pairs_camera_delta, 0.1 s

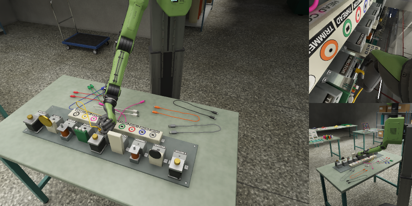R -268 136 907, -66 71 -24, 71 50 -49, 2, tips 18 35 106, 19 57 108, 6 45 63, -10 44 56. Base. Camera 796, -1 -75 -66

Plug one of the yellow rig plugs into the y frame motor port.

position x=+1 y=+2 z=+4 rotation rx=-0.1 ry=+0.0 rz=+0.1 grip=-2 thumb thumb_x=+1 thumb_y=+8 thumb_z=-4 index index_x=+1 index_y=-8 index_z=-5 middle middle_x=+0 middle_y=-1 middle_z=+1 ring ring_x=+0 ring_y=+0 ring_z=+0 | base forward=+0 left=+0 turn_left=+0.0
